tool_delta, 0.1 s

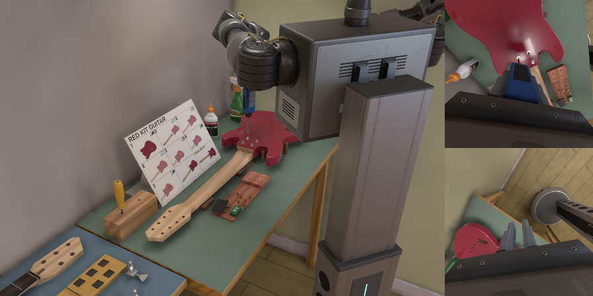R 547 657 1530, 0 100 0, 32 0 -95, 16. L 103 702 1623, 0 100 0, 32 0 -95, 42. Base. Camera 951, -1 49 87, 100 1 0

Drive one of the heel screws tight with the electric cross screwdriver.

R500500500500500500499 L499501501500500500490 B500500500
